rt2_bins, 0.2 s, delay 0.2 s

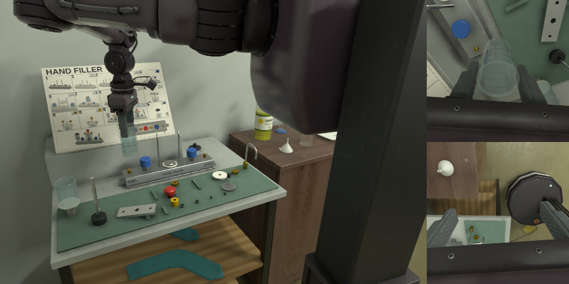R 420 -331 363, -1 0 -100, -96 -26 1, 110. L 470 380 221, 1 0 -100, -93 35 0, 49. Camera -404 382 531, 88 -28 -39, -31 -95 1

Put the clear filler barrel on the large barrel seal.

0 128 128 128 128 128 128 0 145 101 149 128 128 128 154
